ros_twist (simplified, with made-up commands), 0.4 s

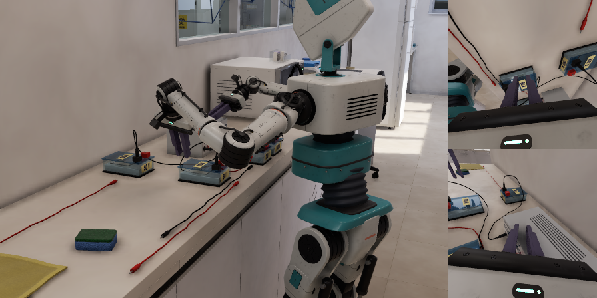R 610 91 1056, 14 85 -50, 99 -16 0, 20. L 305 446 1052, 29 -41 -86, 92 38 13, 20. Base. Camera -1060 1480 1538, 72 -64 -27, -66 -75 1

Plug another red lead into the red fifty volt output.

right_twist: {linear: {x: 0.000, y: 0.000, z: 0.000}, angular: {x: 0.00, y: 0.00, z: 0.00}}
right_gripper: {position: 0.020}
left_twist: {linear: {x: 0.124, y: 0.111, z: -0.011}, angular: {x: 0.49, y: -0.65, z: -1.38}}
left_gripper: {position: 0.020}
cmd_vel: {linear: {x: 0.000, y: 0.000}, angular: {z: 0.000}}
